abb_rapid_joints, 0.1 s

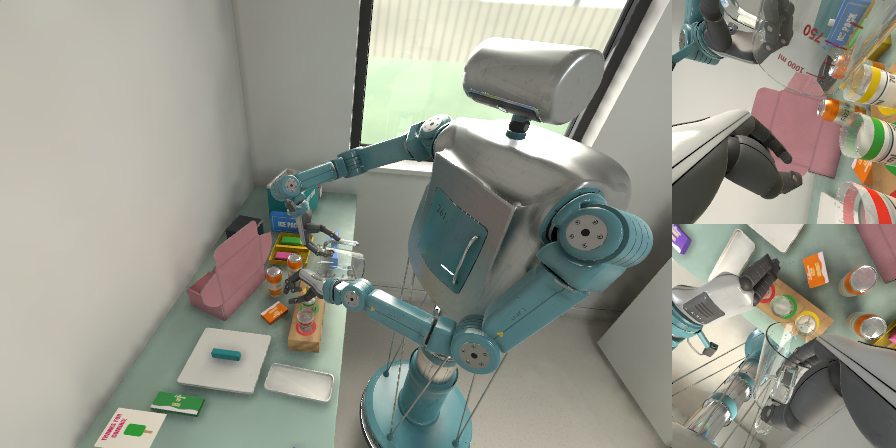R joints 49 44 -53 86 95 -104 63, 347 -205 248, -82 49 -29, 31 -5 -95, 42, tips 15 19 124, 21 76 125, 4 76 125. L joints 22 -1 -50 78 -7 -20 -10, 496 -118 159, 68 -16 -72, -29 83 -47, 6, tips 15 -32 124, 16 -62 125, 6 -44 74. Torso joints 455. Base. Camera 568 497 837, -25 -78 -57, -96 28 4
T_ROB_R: MoveAbsJ [49.2,43.8,-52.8,85.6,95.2,-103.5,63.1], vmax, fine, tool0;
T_ROB_R: g_MoveTo 41.9;
T_ROB_R: Set_thumb [15.1,19.2,124.3];
T_ROB_R: Set_index [21.3,75.8,125.3];
T_ROB_R: Set_middle [4.4,76.4,125.0];
T_ROB_L: MoveAbsJ [22.0,-1.0,-49.8,77.8,-7.0,-19.6,-10.4], vmax, fine, tool0;
T_ROB_L: g_MoveTo 6.3;
T_ROB_L: Set_thumb [15.3,-31.5,124.5];
T_ROB_L: Set_index [15.7,-62.0,125.4];
T_ROB_L: Set_middle [6.4,-43.6,74.0];
Set_torso [454.5];
Set_base [0.0,0.0,0.0];

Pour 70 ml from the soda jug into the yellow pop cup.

T_ROB_R: MoveAbsJ [49.4,43.5,-52.9,84.7,95.4,-103.9,62.8], vmax, fine, tool0;
T_ROB_R: g_MoveTo 27.1;
T_ROB_R: Set_thumb [17.4,49.4,115.9];
T_ROB_R: Set_index [20.9,56.2,121.2];
T_ROB_R: Set_middle [4.3,66.1,122.5];
T_ROB_L: g_MoveTo 6.7;
T_ROB_L: Set_thumb [15.4,-31.2,124.5];
T_ROB_L: Set_index [15.7,-62.2,125.5];
T_ROB_L: Set_middle [6.3,-43.0,73.7];
Set_base [0.0,-0.2,0.0];
